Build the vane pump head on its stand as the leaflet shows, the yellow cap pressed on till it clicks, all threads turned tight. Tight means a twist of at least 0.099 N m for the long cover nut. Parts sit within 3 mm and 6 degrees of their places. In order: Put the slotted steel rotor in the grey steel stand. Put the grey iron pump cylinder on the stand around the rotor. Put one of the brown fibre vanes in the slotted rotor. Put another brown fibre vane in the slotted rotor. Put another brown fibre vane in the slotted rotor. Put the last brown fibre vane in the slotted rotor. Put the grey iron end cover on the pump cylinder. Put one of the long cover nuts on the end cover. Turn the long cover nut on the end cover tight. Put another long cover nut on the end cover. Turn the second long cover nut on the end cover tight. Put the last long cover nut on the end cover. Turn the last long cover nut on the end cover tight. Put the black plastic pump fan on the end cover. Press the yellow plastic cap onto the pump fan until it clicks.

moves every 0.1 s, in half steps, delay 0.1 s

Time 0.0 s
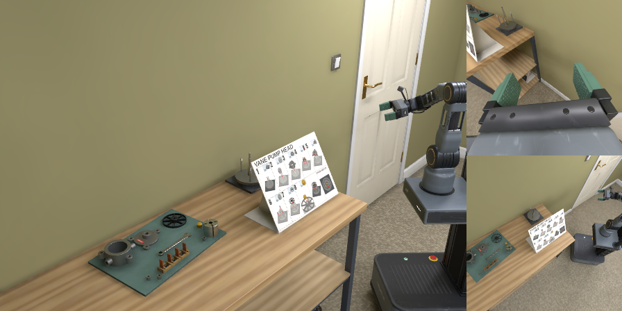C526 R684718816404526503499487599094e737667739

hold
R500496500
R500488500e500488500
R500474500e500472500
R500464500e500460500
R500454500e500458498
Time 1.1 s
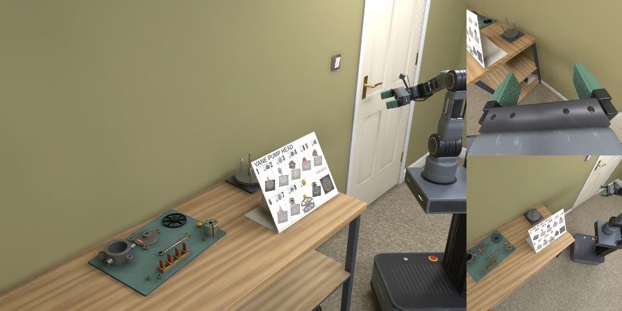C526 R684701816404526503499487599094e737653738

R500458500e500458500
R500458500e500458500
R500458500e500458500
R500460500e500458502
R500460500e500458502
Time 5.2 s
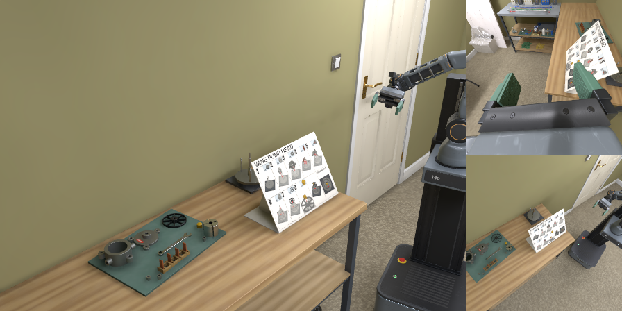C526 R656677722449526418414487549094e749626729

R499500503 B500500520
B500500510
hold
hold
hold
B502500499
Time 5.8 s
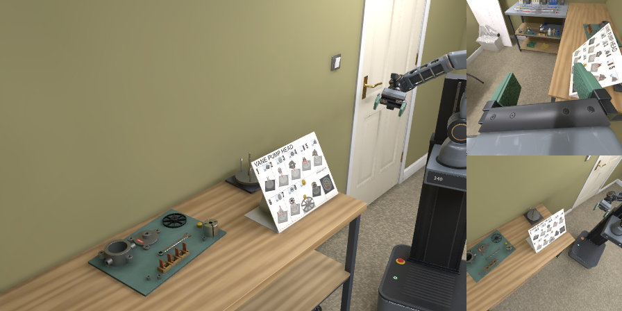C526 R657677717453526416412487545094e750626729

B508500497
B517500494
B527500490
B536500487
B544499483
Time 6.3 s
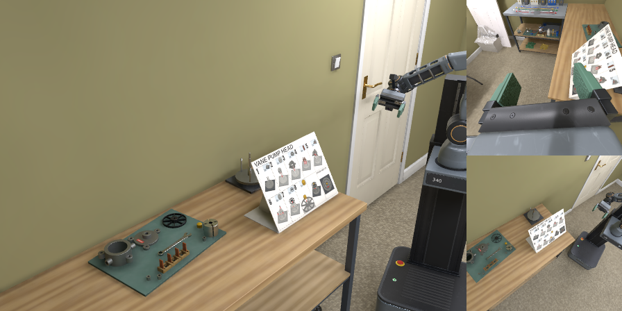C526 R654677713452526416412487546094e747626723

B550499481
B556499480
B562499479
B566498476
B569498475
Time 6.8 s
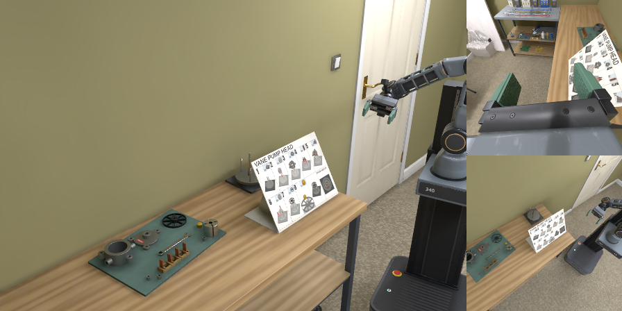C526 R638677695446526420416487552094e732626699

B570498476
B570498476
B568498476
B566499477
B563499479
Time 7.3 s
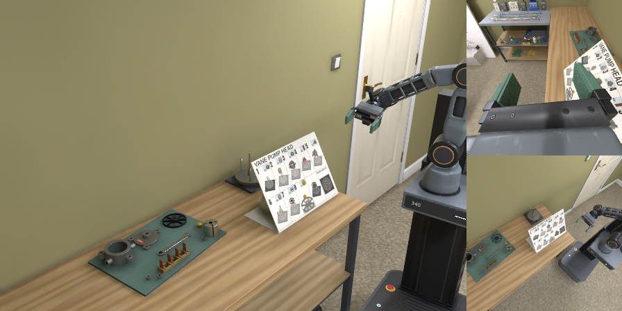C526 R615677674439526425421487560094e709626669

B558499479
B551499481
B544499484
B537499487
B528500491
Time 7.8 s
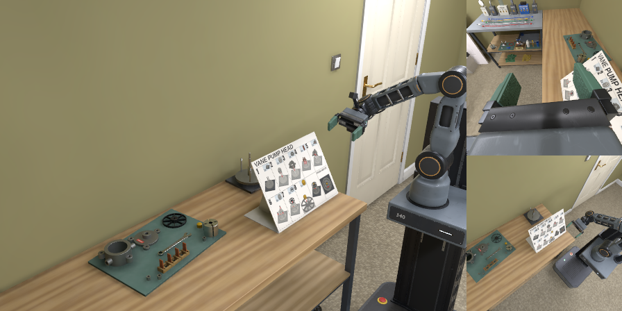C526 R596677658433526430426487566094e689626646

B519500495
B510500497
B505500498
B508500499
B516500499
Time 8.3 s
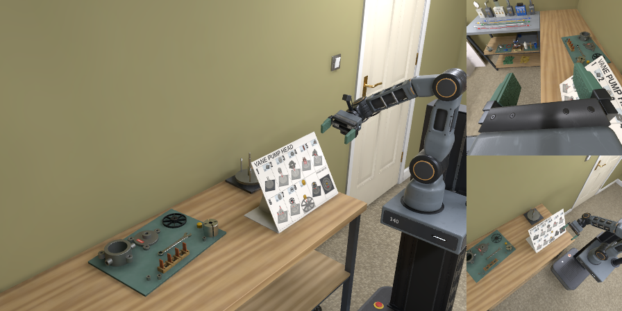C526 R589677653432526432427487567094e681626639

B526500500
B534500501
B541500501
B548500501
B555500500
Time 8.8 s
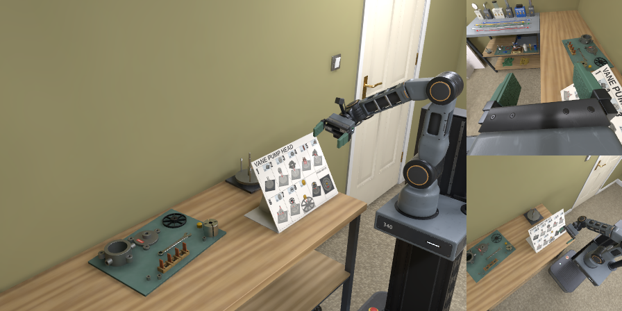C526 R578677641432526432427487567094e668626625

B560500500
B564500500
B568500500
B570500500
B571500500
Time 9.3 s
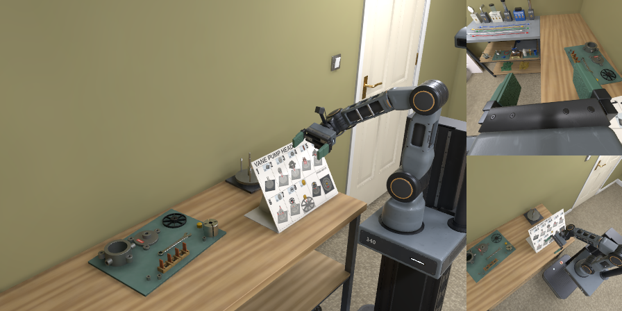C526 R557677619432526432427487567094e649626605

B570500501
B569500501
B567500500
B564500500
B559500500
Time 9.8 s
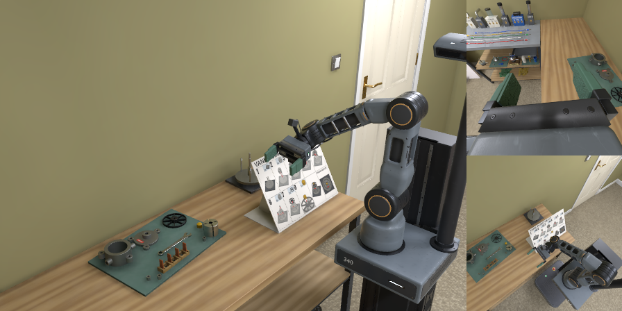C526 R531677591432526432427487567094e624626577

B554500500
B547500500
B540500500
B533500500
B525500500
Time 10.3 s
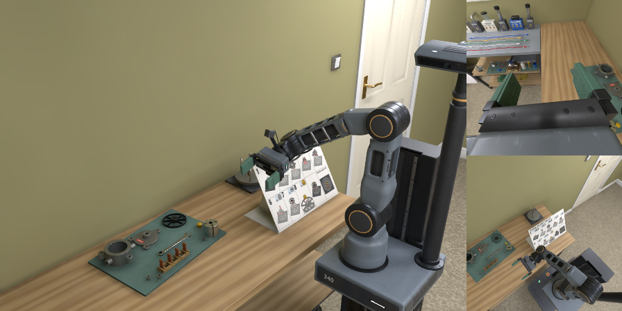C526 R512677570432526432427487567094e605626557

B516500500
B507500500
hold
hold
hold
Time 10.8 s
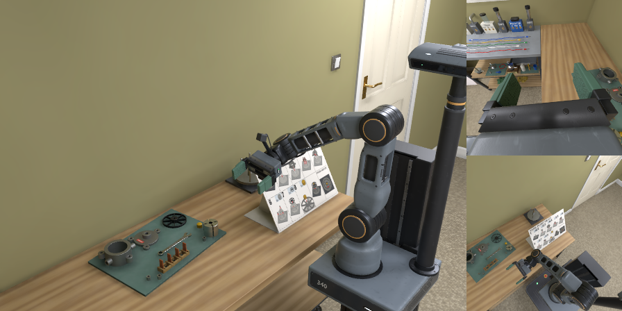C526 R507677565432526431427487567094e599626551

hold
E496501
E480503
E453506
E421510
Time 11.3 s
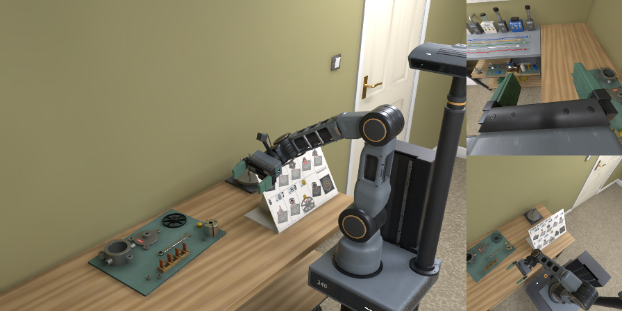C526 R507677565432526432427487567094e599626551

E390514
E366517
E349519
E341520
E343520
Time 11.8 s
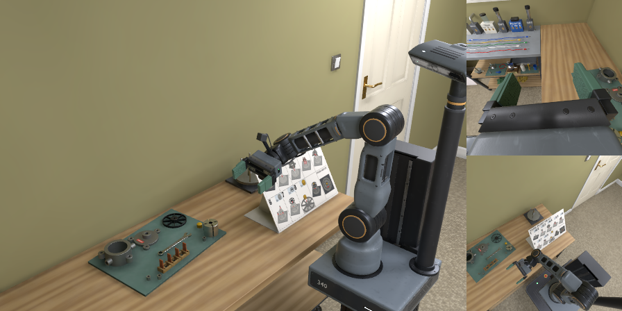C526 R507677565432526432427487567094e599626551

E354519
E374516
E401513
E434508
hold
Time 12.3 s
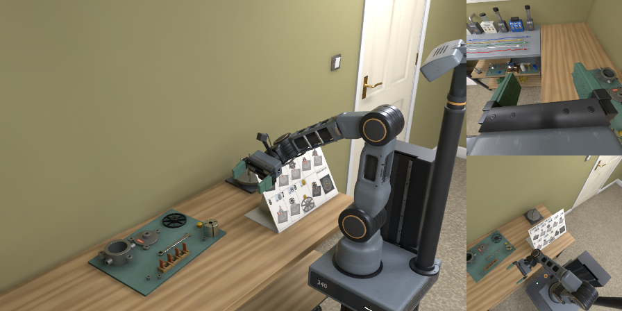C526 R507677565432526432427487567094e599626551

hold
hold
hold
hold
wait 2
R495506507500504497480
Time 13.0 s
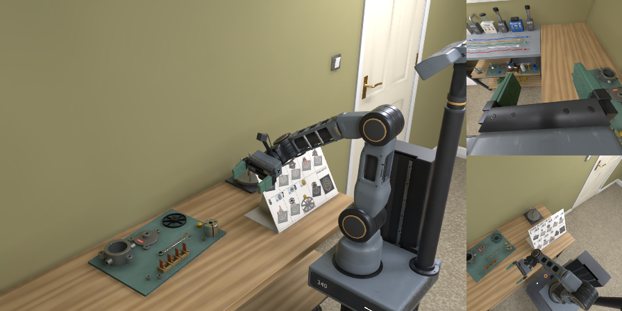C526 R507677565432526432427487567094e599626551

R488512514501508492500
R480524526500514484500
R471538541501520479500
R462552558501530472500
R456566573501538466500
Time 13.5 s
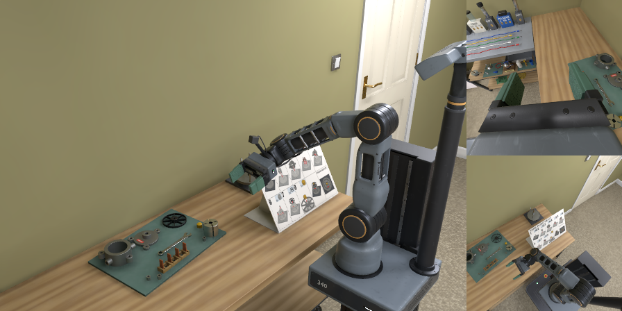C526 R502684572428536440435496576076e596626554

R454576590502546463500
R453586603502552463500
R457588610503556465500
R462588614505558468500
R466586616507558474500
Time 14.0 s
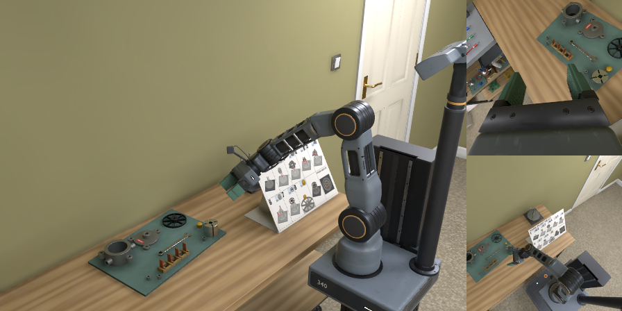C526 R490706598425561474475510596074e583627565

R468588614508558478500
R468590612509554483500
R471592602509548485500
R473592585509538488500
R477586564507528492500
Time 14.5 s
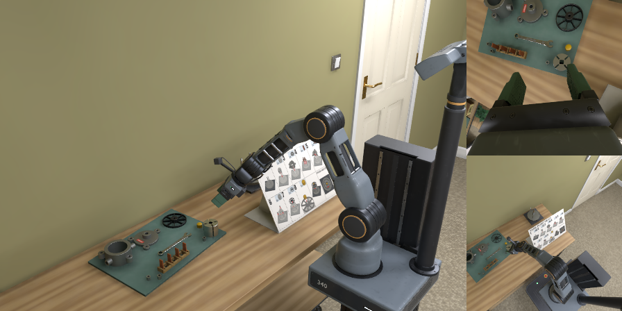C526 R480733629436575515526503596074e562638582

R481572543503516495500
R485556527503508498500
R490536516503504498500
R492520506
hold
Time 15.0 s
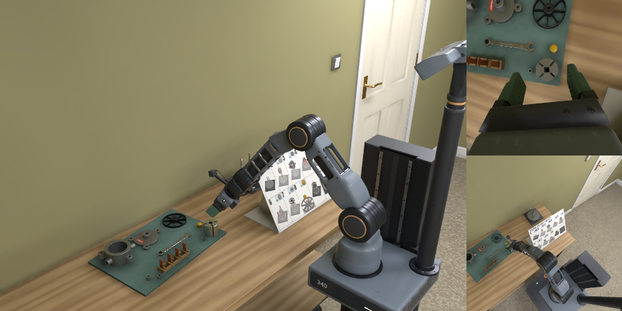C526 R477746636440577522534500594074e554646588

hold
R501500502
R501500502
hold
hold
hold
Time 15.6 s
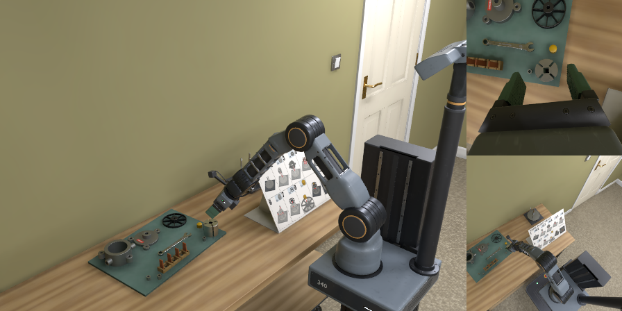C526 R477746636440577522534500594074e553647588

hold
hold
R499500498
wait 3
R491518502
R481540505
R475556507
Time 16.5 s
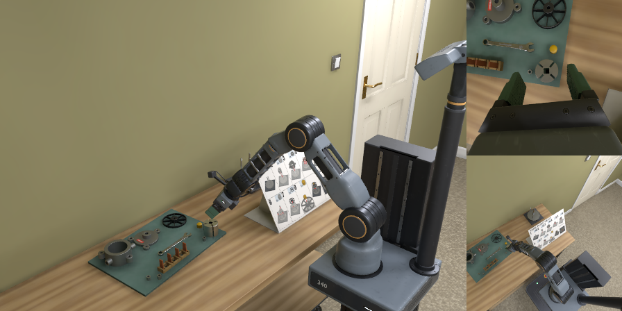C526 R475749636440577522534500594074e550650590

R475558507
R482550504
R490536503
R496518501
R498504501
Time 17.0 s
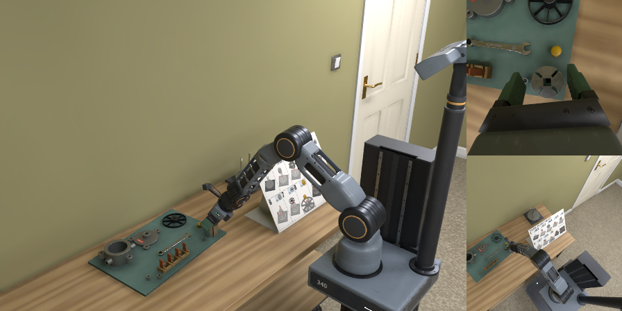C526 R471761637440577522534500594074e544658593

R501500502
R501500502500500500460
R500500500500500500460
R500500500500500500460
hold
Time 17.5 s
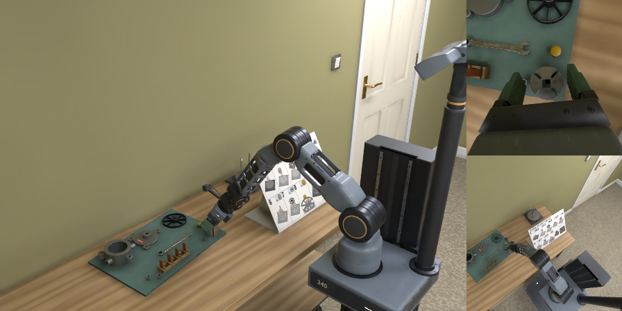C526 R470762637440577522534500594074e544659594

R500500500500500500460
R500500500500500500460
R499500498500500500490
R499500498500500500490
R499500498500500500490
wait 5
R502476496
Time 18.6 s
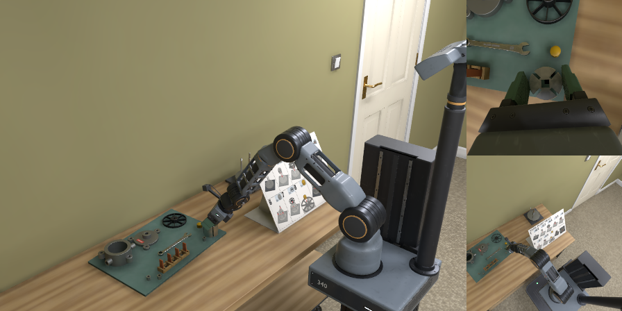C526 R471762638440577522534500594057e544659594

R507450492
R523410487500498503500
R547384479500494503500
R563374473501486502500
R571378470501480502500
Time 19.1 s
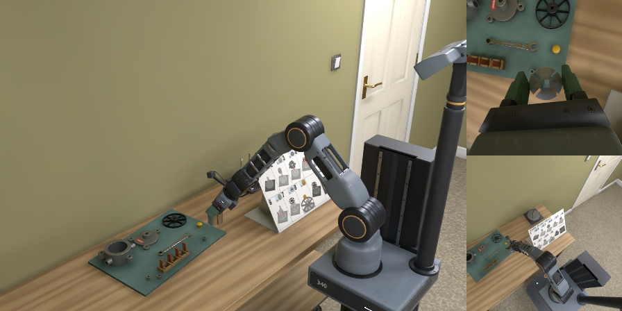C526 R477743634439577519531500595057e553647588

R576384471500476500500
R581386470500472500500
R581390470501472502500
R575398472501474502500
R557420478500480500500
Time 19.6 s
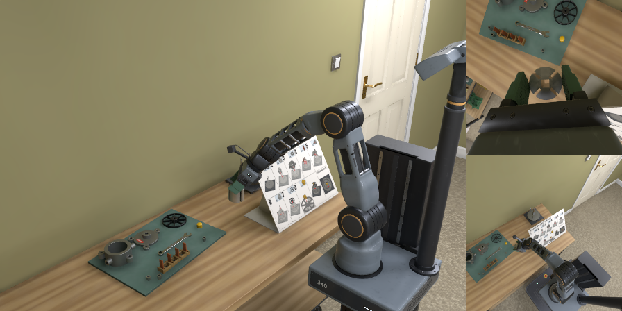C526 R498714625436576505508500600057e577630573

R537444486500488500500
R518472494501494502500
hold
R500494500
R500492500500500500500
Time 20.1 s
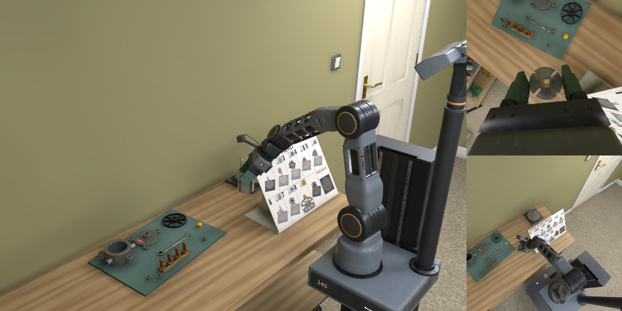C526 R505705623435576500500500600057e586627566

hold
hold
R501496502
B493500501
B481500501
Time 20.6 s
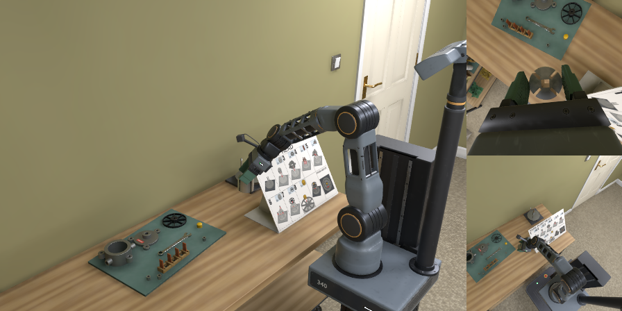C526 R505704623436577500500500600057e586627566

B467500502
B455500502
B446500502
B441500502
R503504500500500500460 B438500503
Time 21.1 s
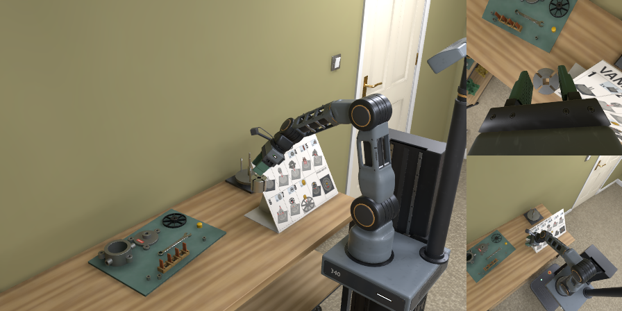C526 R522703641435576499499500600047e604627584

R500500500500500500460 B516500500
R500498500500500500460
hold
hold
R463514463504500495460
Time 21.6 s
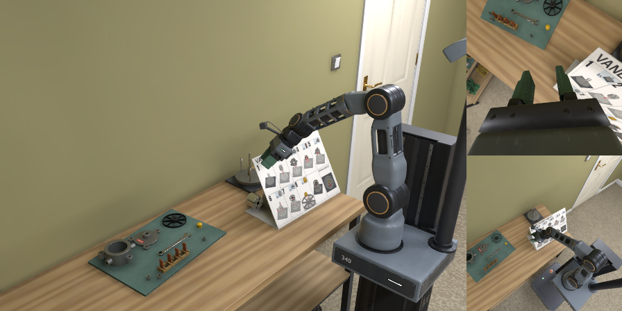C526 R518704636436576500499499600031e600627580

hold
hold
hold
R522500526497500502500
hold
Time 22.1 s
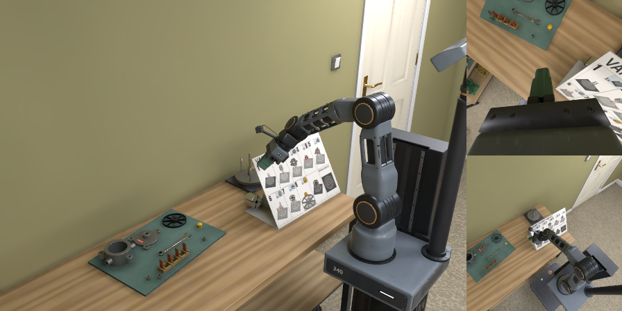C526 R523703642434576499500501600000e601627581

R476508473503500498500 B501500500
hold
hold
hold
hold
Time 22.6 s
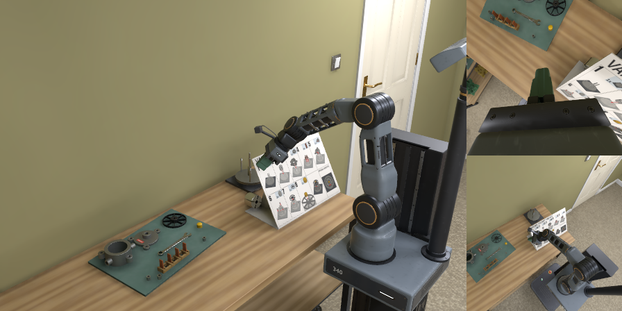C526 R521703640435576500500500600000e601627581

B499500500
B489500501
B474500502
B459500502
B450500502
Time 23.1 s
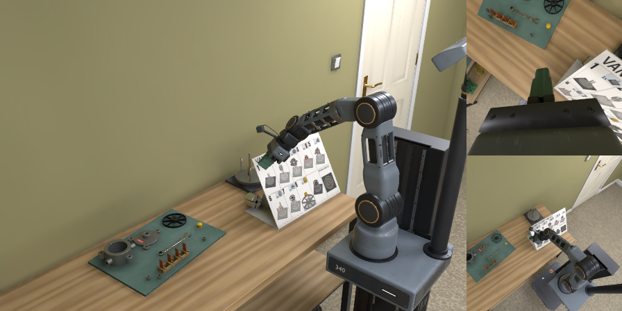C526 R524704644435576500499500600000e604627585

B447500503
B450500504
B460500503
B474500502
hold
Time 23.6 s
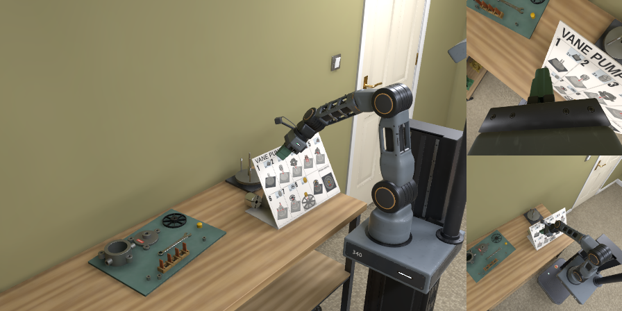C526 R542704662435576499498500600000e623627605

hold
B500500499
B498500499
B496500500
B496500500
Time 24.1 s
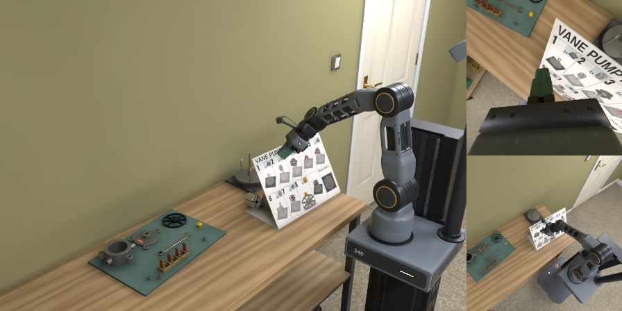C526 R542704663435576499498500600000e624627606

B495500500
B494500500
B493500501
B493500501
B492500501
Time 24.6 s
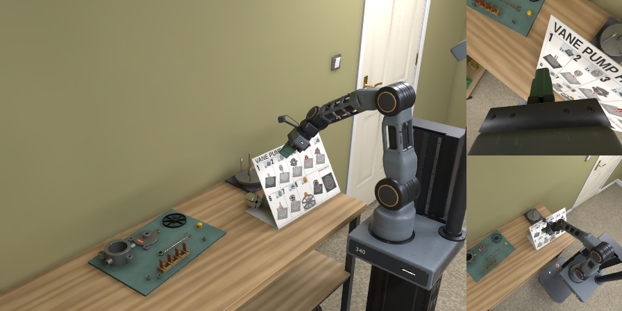C526 R544704665435576499498500600000e626627608

B491500501
B491500501
B490500500
B490500500
B490500500
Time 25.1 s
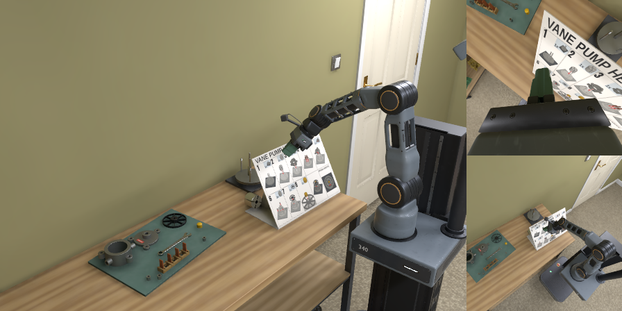C526 R547704668435576499498500600000e629627612

B489500501
B489500501
B489500501
B489500501
B489500501
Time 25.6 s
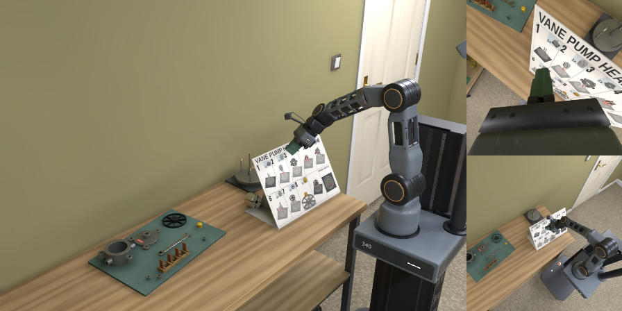C526 R551704673435576499498500600000e633627616

B490500500
B490500500
B490500500
B490500501
B491500501
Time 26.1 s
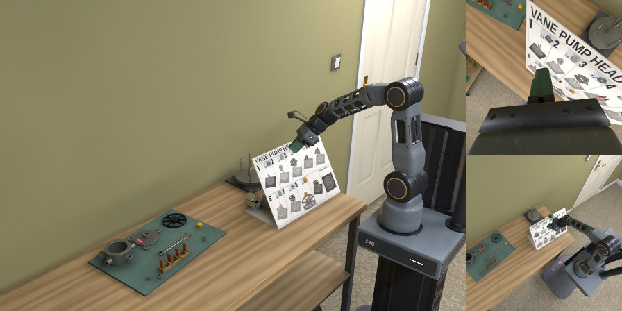C526 R555704677435576498498500600000e637627621

B492500501
B492500500
B493500500
B494500500
B495500500
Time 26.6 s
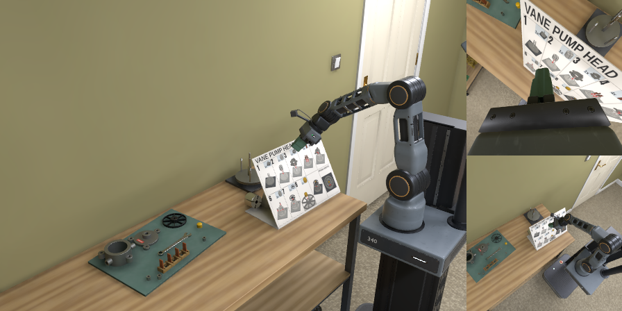C526 R558704680435576498497500600000e639627623

B495500500
B496500501
B497500501
hold
hold
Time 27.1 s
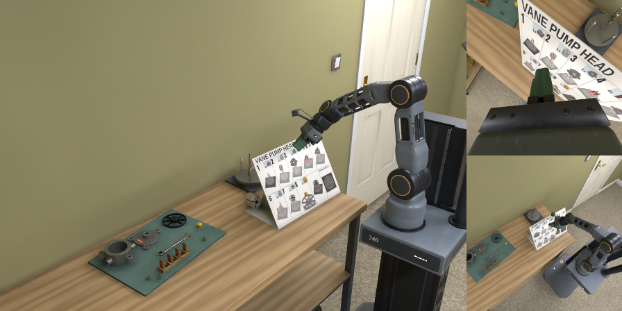C526 R559704681435576498497500600000e641627625

hold
hold
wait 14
B500500498
B500500487
B500500470
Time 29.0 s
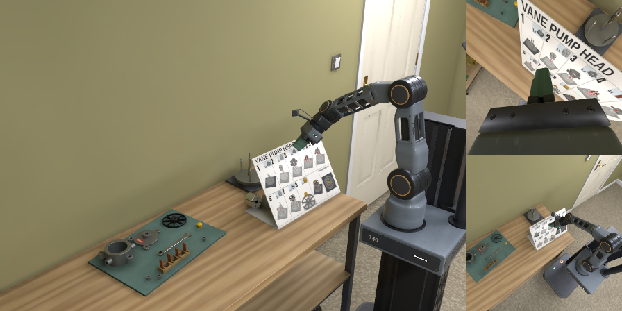C526 R559704681435576498498500600000e641627625

R501500502 B500500454
B500500449
B500500456
B500500473
B497500491
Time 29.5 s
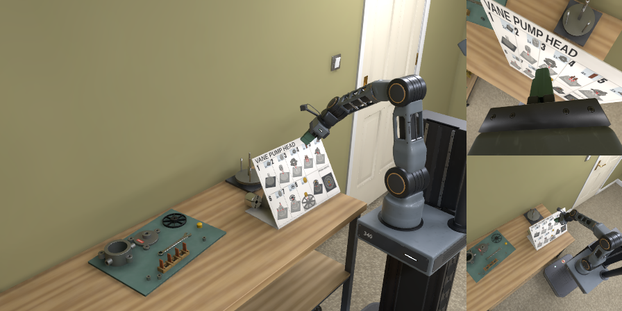C526 R569704696436576508513500599000e641627628

R499500499 B485500501
B469500503
B456500501
B451500500
B453500500
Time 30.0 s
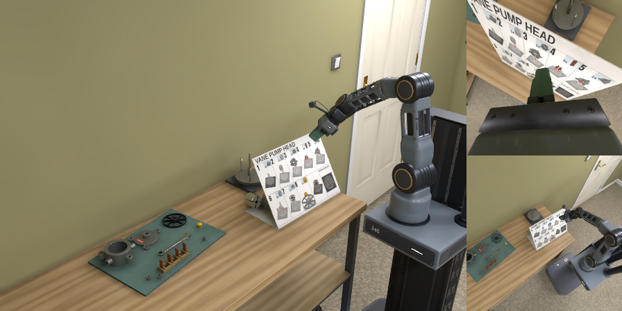C526 R583704708436576509514500599000e654627639

B463500500
B478500500
B492500501
B497500506
B495500513
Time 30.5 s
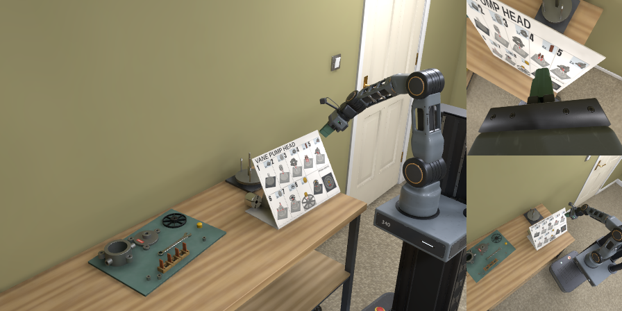C526 R590704714436576508513500599000e663627646

B491500520
B488500526
R499500499 B485499533
B482499539
B480499544
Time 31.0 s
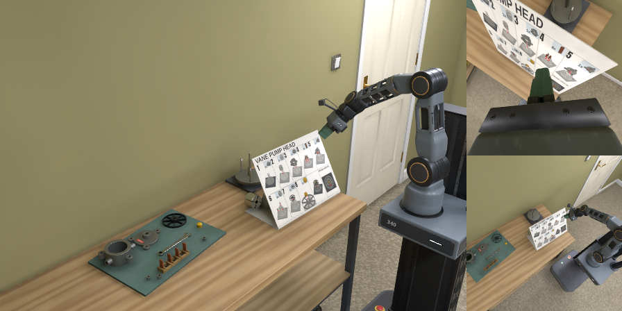C526 R589704708435576502502500600000e668627649

R500500500 B477499549
B474499555
B472498560
B470498565
R499500498 B468498568
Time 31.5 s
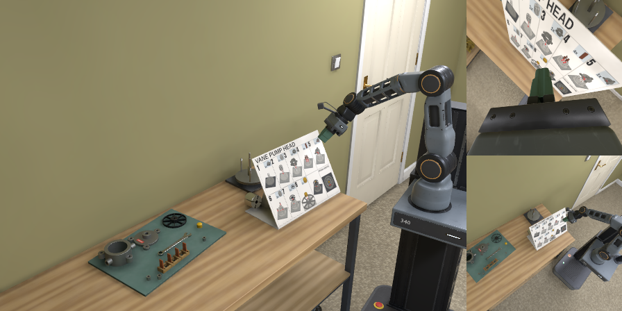C526 R587704699436576489483500599000e675627654

B466498571
B465497576
B463497579
B462497580
B461497581
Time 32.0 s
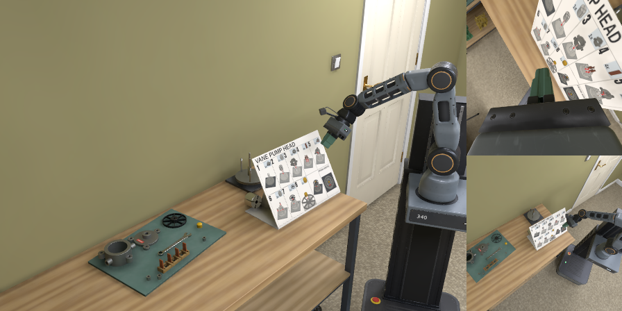C526 R588704684442576472457500590000e685627665

B461497584
B460496584
B460496585
R500500500 B460496583
B461497582
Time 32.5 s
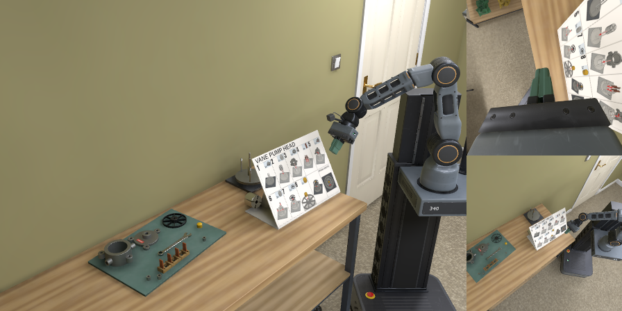C526 R595704668454576455430500572000e692627681

B462497581
B462497580
B463497579
B465497575
B466497572
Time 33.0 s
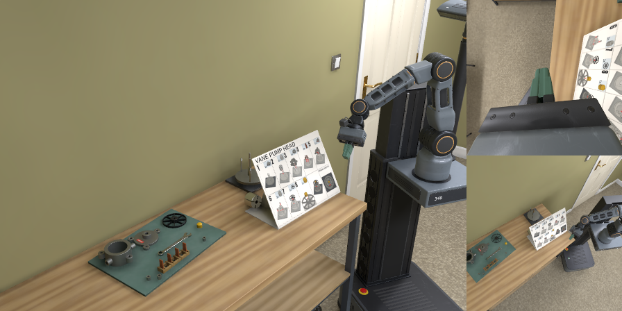C526 R605704656469576443412500547000e694627698

B468497568
B470497564
B472497558
B474498552
B477498547
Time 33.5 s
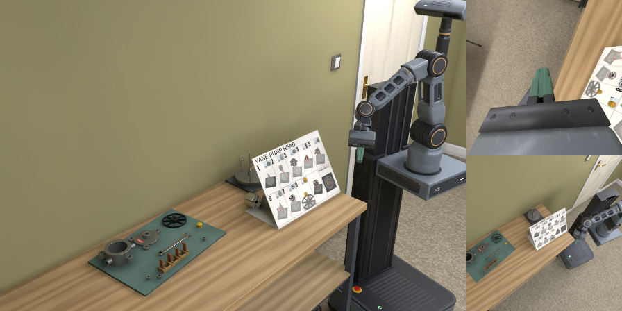C526 R616704649486576437402500522000e691627715

B480498543
R500500500 B482498538
B485498531
B488499525
R499500499 B491499519
